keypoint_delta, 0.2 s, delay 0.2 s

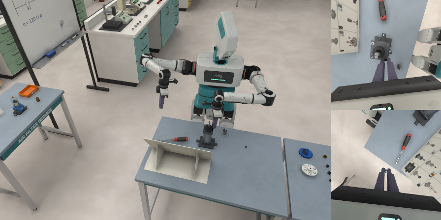R -60 1088 1300, -13 99 -3, 21 0 -98, 9. L 305 1186 1194, 0 100 0, -1 0 100, 10. Base. Camera 1348, -2 65 76, 100 3 0

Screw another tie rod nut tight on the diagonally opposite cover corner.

R500500500502500492499500509 L500499497512500513488500486 B500500500
